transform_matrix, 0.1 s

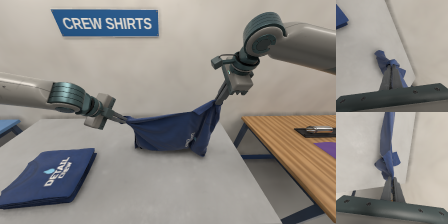R 568 -219 1234, 42 0 -91, 91 -3 42, 6. L 572 222 1121, 57 -23 -79, 73 -28 62, 4. Base. Head 0 35. Camera 143 0 1474, 82 0 -58, 0 -100 0
right matrix: 0.030 0.907 0.421 0.568 0.999 -0.032 -0.002 -0.219 0.012 0.421 -0.907 1.234; gripper: 0.006
left matrix: 0.366 0.733 0.573 0.572 0.931 -0.283 -0.232 0.222 -0.008 0.618 -0.786 1.121; gripper: 0.004
base: 0.000 0.000 0.000
head: -0.001 0.612

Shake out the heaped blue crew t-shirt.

right matrix: 0.030 0.907 0.420 0.568 0.999 -0.032 -0.002 -0.219 0.012 0.420 -0.907 1.234
left matrix: 0.365 0.734 0.572 0.572 0.931 -0.284 -0.231 0.222 -0.007 0.617 -0.787 1.121; gripper: 0.000
head: -0.001 0.613
